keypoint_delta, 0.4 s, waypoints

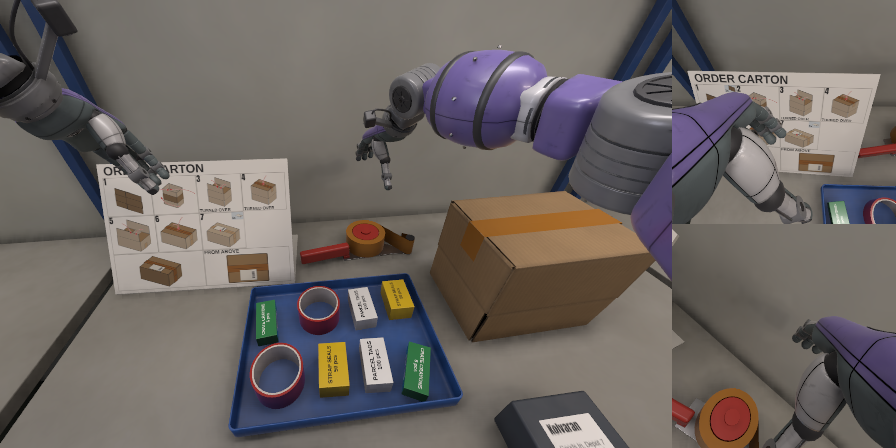R 87 280 571, 0 100 1, -31 -1 95, 96, tips 15 -31 112, 21 124 113, 4 125 113, -13 124 110. L -274 185 358, 48 88 -2, 43 -26 -86, 80, tips 15 1 125, 21 -94 125, 4 -94 125, -12 -95 122. Base. Head -8 37. Camera 512, 0 60 80, 100 0 0

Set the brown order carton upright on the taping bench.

R499461500501499500501500500t500499499i500500500m500500500r500500500 L500500500498501504502499496t500499500i500500500m500501500r500501500 B500500500
